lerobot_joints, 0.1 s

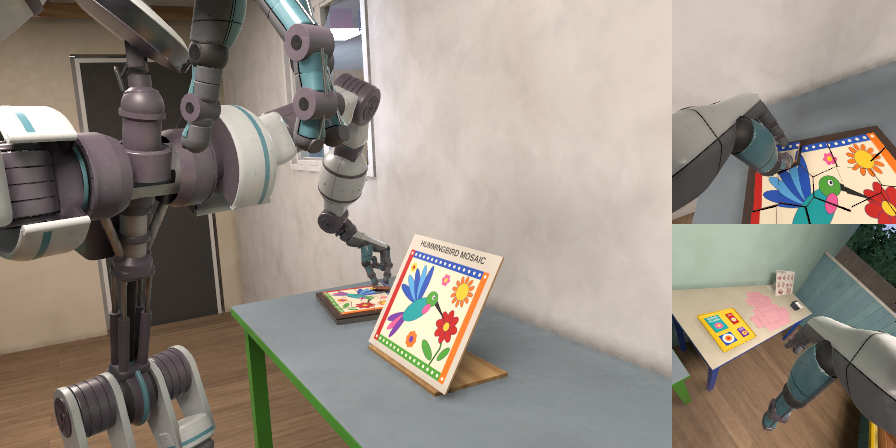R joints 108 54 -56 113 -106 101 -129, 648 -244 546, 0 0 -100, 100 0 0, 119, tips 21 -14 152, 30 130 154, 6 130 155. L joints 24 110 -129 92 100 60 65, -111 879 64, 27 -13 -95, -40 -91 1, 6, tips 20 -40 153, 24 -75 155, 9 -56 79. Torso joints 530. Base. Camera 969 -515 538, -66 73 -16, 75 66 -6
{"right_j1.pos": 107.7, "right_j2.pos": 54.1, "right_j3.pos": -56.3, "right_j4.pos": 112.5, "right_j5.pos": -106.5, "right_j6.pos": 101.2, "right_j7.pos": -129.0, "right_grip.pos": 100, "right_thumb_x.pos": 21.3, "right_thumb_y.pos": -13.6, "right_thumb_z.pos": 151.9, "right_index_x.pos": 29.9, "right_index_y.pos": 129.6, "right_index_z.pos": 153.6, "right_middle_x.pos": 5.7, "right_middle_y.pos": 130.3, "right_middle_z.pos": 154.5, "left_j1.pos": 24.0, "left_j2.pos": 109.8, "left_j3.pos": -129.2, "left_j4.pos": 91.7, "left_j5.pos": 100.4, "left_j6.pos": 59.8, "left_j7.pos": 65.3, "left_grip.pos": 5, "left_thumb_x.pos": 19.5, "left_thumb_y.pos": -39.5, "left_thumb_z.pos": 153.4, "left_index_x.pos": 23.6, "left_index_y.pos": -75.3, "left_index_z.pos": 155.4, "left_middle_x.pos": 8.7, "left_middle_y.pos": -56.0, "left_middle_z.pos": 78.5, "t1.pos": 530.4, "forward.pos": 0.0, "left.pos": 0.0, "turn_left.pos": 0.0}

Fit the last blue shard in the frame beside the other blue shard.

{"right_j1.pos": 107.7, "right_j2.pos": 54.1, "right_j3.pos": -56.3, "right_j4.pos": 112.5, "right_j5.pos": -106.5, "right_j6.pos": 101.2, "right_j7.pos": -129.0, "right_grip.pos": 100, "right_thumb_x.pos": 21.2, "right_thumb_y.pos": -13.5, "right_thumb_z.pos": 151.9, "right_index_x.pos": 30.0, "right_index_y.pos": 129.5, "right_index_z.pos": 153.6, "right_middle_x.pos": 5.7, "right_middle_y.pos": 130.2, "right_middle_z.pos": 154.5, "left_j1.pos": 24.0, "left_j2.pos": 109.8, "left_j3.pos": -129.1, "left_j4.pos": 91.6, "left_j5.pos": 100.3, "left_j6.pos": 59.6, "left_j7.pos": 65.7, "left_grip.pos": 0, "left_thumb_x.pos": 22.9, "left_thumb_y.pos": -60.2, "left_thumb_z.pos": 146.8, "left_index_x.pos": 26.7, "left_index_y.pos": -55.2, "left_index_z.pos": 148.5, "left_middle_x.pos": 8.7, "left_middle_y.pos": -56.0, "left_middle_z.pos": 78.4, "t1.pos": 530.4, "forward.pos": -0.1, "left.pos": -0.1, "turn_left.pos": 0.0}
